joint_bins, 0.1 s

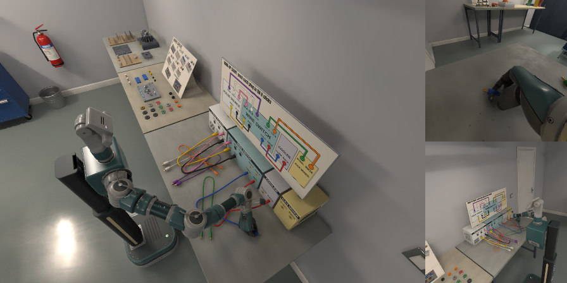R joints 74 49 -93 61 -134 99 -11, 578 -530 864, 31 -44 -84, -79 -61 4, 3, tips 18 33 124, 16 58 125, 7 44 66, -9 40 58, -21 40 53. Torso joints 684. Base. Camera 222 -699 1979, 31 57 -76, 88 -48 1

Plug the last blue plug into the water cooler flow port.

128 128 128 128 128 128 128 0 127 122 132 126 134 132 128 128 127 127 129 127 128 129 127 128 128 128 128
